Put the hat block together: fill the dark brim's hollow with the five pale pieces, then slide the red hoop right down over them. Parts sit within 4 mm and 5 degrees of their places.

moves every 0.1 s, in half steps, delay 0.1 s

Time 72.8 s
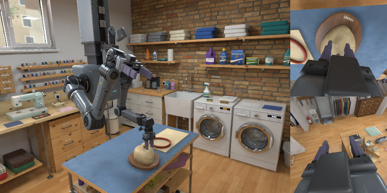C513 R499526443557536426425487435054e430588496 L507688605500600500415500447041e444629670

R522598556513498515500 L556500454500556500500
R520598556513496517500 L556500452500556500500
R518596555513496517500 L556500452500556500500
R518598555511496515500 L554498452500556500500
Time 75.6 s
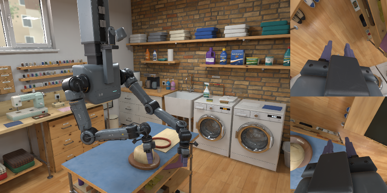C513 R504676534512599489490490401040e408629546 L563693555500600500493500600041e511606617

R483592561517480519500
R484584557515482519500
R489550535509490511500
R497514510
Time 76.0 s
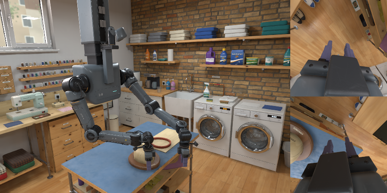C513 R501693545500600500503500400040e412628551 L563693555500600500493500600041e511606617

R498500498
R500500500500500500500
R500500500
hold
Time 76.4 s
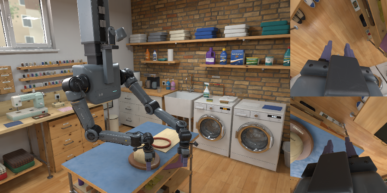C513 R501693545500600500503500400040e412628552 L563693555500600500493500600041e511606617

B500500504
B501499511
B502498520
B504497527
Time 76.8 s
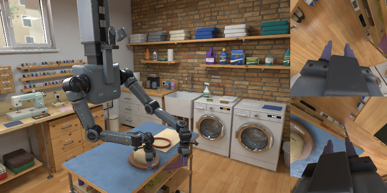C513 R503693547500600500507500400040e414628551 L565693559500600500490500600041e511606620

B505497535
B506496542
B506496549
B507495555
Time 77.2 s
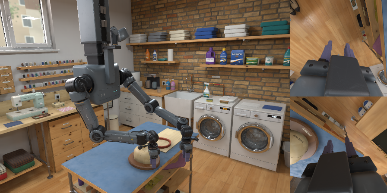C513 R511693556500600500519500402040e422628548 L571693575500600500478500597041e510606629

B508495560
B509494565
B510494570
B511494574
